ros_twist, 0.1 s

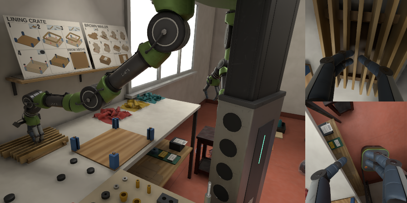R 338 -446 176, 0 0 -100, -100 -9 0, 44, tips 0 -31 146, 12 30 146, -12 30 146. L 662 572 44, -8 -3 -100, 94 33 -9, 10, tips 0 14 145, 12 -14 147, -12 -14 147. Base. Camera -393 680 553, 73 -61 -31, -63 -77 2

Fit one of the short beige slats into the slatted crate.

right_twist: {linear: {x: 0.000, y: 0.000, z: 0.000}, angular: {x: 0.00, y: 0.00, z: 0.00}}
right_gripper: {position: 0.044}
right_thumb: {thumb_x: 0.000, thumb_y: 0.000, thumb_z: 0.000}
right_index: {index_x: 0.000, index_y: 0.000, index_z: 0.000}
right_middle: {middle_x: 0.000, middle_y: 0.000, middle_z: 0.000}
left_twist: {linear: {x: 0.000, y: 0.000, z: 0.000}, angular: {x: 0.00, y: 0.00, z: 0.00}}
left_gripper: {position: 0.012}
left_thumb: {thumb_x: 0.000, thumb_y: 0.000, thumb_z: 0.000}
left_index: {index_x: 0.000, index_y: 0.000, index_z: 0.000}
left_middle: {middle_x: 0.000, middle_y: 0.000, middle_z: 0.000}
cmd_vel: {linear: {x: 0.000, y: 0.000}, angular: {z: 0.00}}
